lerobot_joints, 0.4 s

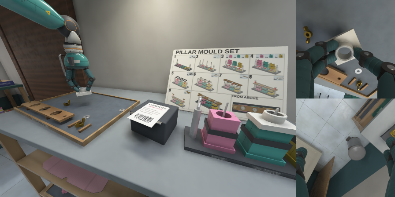R joints 98 99 -54 118 120 -107 -16, 331 -336 317, 0 0 -100, 42 91 0, 126, tips 0 -75 146, 12 74 147, -12 74 147. L joints 60 114 -72 101 -72 66 -44, 324 575 96, 0 1 -100, 71 -70 -1, 23, tips 0 20 146, 12 -19 147, -12 -20 147. Torso joints 472. Base. Head 40 22. Camera 179 60 221, 71 60 -37, 64 -76 0
{"right_j1.pos": 97.7, "right_j2.pos": 99.0, "right_j3.pos": -53.7, "right_j4.pos": 118.1, "right_j5.pos": 119.5, "right_j6.pos": -107.0, "right_j7.pos": -16.2, "right_grip.pos": 100, "right_thumb_x.pos": 0.0, "right_thumb_y.pos": -74.9, "right_thumb_z.pos": 145.6, "right_index_x.pos": 11.5, "right_index_y.pos": 73.6, "right_index_z.pos": 146.7, "right_middle_x.pos": -11.5, "right_middle_y.pos": 73.6, "right_middle_z.pos": 146.7, "left_j1.pos": 59.6, "left_j2.pos": 114.4, "left_j3.pos": -71.8, "left_j4.pos": 100.7, "left_j5.pos": -71.7, "left_j6.pos": 66.1, "left_j7.pos": -44.3, "left_grip.pos": 18, "left_thumb_x.pos": 0.0, "left_thumb_y.pos": 20.1, "left_thumb_z.pos": 145.6, "left_index_x.pos": 11.5, "left_index_y.pos": -19.5, "left_index_z.pos": 147.0, "left_middle_x.pos": -11.5, "left_middle_y.pos": -20.4, "left_middle_z.pos": 146.7, "t1.pos": 472.0, "forward.pos": 0.0, "left.pos": 0.0, "turn_left.pos": 0.0, "pan.pos": 40.1, "tilt.pos": 21.9}

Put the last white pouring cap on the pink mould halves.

{"right_j1.pos": 97.7, "right_j2.pos": 99.0, "right_j3.pos": -53.7, "right_j4.pos": 118.1, "right_j5.pos": 119.5, "right_j6.pos": -107.0, "right_j7.pos": -16.2, "right_grip.pos": 100, "right_thumb_x.pos": 0.0, "right_thumb_y.pos": -74.9, "right_thumb_z.pos": 145.6, "right_index_x.pos": 11.5, "right_index_y.pos": 73.6, "right_index_z.pos": 146.8, "right_middle_x.pos": -11.5, "right_middle_y.pos": 73.6, "right_middle_z.pos": 146.8, "left_j1.pos": 64.0, "left_j2.pos": 108.8, "left_j3.pos": -62.6, "left_j4.pos": 113.6, "left_j5.pos": -76.8, "left_j6.pos": 74.4, "left_j7.pos": -33.9, "left_grip.pos": 6, "left_thumb_x.pos": 0.0, "left_thumb_y.pos": 10.4, "left_thumb_z.pos": 142.6, "left_index_x.pos": 11.5, "left_index_y.pos": -11.9, "left_index_z.pos": 144.9, "left_middle_x.pos": -11.5, "left_middle_y.pos": -12.7, "left_middle_z.pos": 144.7, "t1.pos": 472.0, "forward.pos": 0.0, "left.pos": -0.1, "turn_left.pos": 0.0, "pan.pos": 40.1, "tilt.pos": 21.9}
